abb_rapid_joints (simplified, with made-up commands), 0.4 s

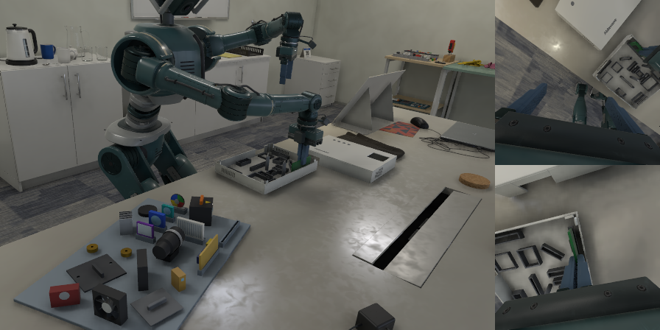R joints 77 5 -86 61 -103 86 -9, 535 3 57, 0 0 -100, 91 -42 0, 3. L joints 107 56 -85 111 106 -104 57, 403 242 285, 0 0 -100, 0 -100 0, 110. Torso joints 332. Base. Camera 681 -1291 578, -23 89 -40, 96 28 7
T_ROB_R: MoveAbsJ [77.0,5.1,-85.9,61.4,-102.6,86.1,-8.6], v10, fine, tool0;
T_ROB_R: g_MoveTo 2.8;
T_ROB_L: MoveAbsJ [106.8,56.0,-84.8,110.9,106.1,-104.3,57.4], v10, fine, tool0;
T_ROB_L: g_MoveTo 110.0;
Set_torso [331.9];
Set_base [0.0,0.0,0.0];

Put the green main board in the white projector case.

T_ROB_R: g_MoveTo 17.8;
T_ROB_L: MoveAbsJ [106.8,56.0,-84.8,110.9,106.0,-104.3,57.4], v10, fine, tool0;
